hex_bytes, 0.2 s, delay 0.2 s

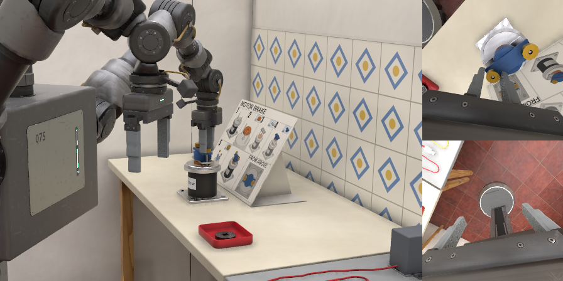R -107 285 1192, 0 100 0, -34 0 -94, 110. L -8 454 2038, 0 100 0, 50 0 86, 31. Camera 621, 0 21 98, 100 -1 0

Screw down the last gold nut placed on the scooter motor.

8008008008008008000007FE7FD8077FC80282EE4D
